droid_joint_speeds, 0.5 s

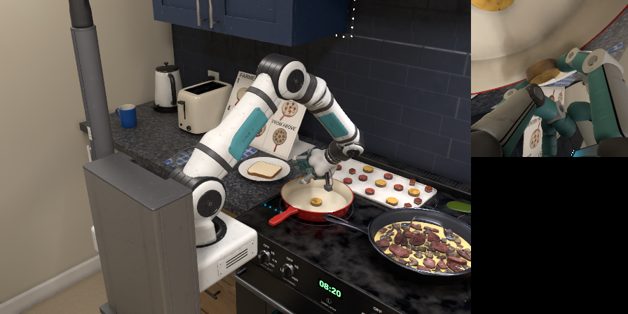R joints 7 44 93 52 62 -130, 635 108 81, 0 69 -72, 1 72 69, 39, tips 0 28 100, 25 -8 146, 16 22 108, -16 22 108, -25 -8 146. Torso joints 751. Base. Camera -538 -758 872, 62 64 -44, 71 -70 -2

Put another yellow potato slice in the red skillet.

[0.00, 0.01, -0.01, 0.00, 0.00, -0.01, 0.76, 0.000, 0.000, 0.000, 0.000, 0.000, 0.000, 0.000, 0.000, 0.000, 0.000, 0.000, 0.000, 0.000, 0.000, 0.000, 0.000, 0.000, 0.000, 0.000]
